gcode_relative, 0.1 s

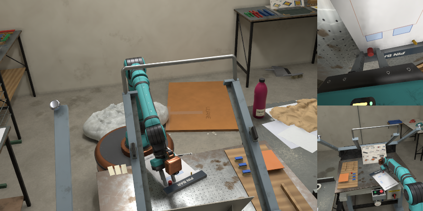R 846 -401 24, 42 -7 -91, 16 99 0, 34. Base. Camera 1736 -1171 1090, -67 55 -49, 66 75 -6

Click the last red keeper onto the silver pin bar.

G91 G1 X6.4 Y10.3 Z12.3 A0.0 B-0.4 C0.0 S34.4
